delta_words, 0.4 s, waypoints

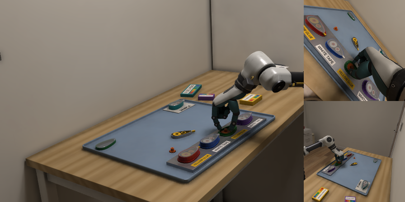R 197 506 1226, 1 100 0, -94 1 35, 11, tips 15 28 124, 16 66 126, 7 43 72, -9 41 64, -22 39 59. Base. Camera 546, -2 31 95, 100 8 0

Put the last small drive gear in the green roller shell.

R left 11 up 22 near 6t500500500i499501500m500500501r499499502l500500501 B500500500
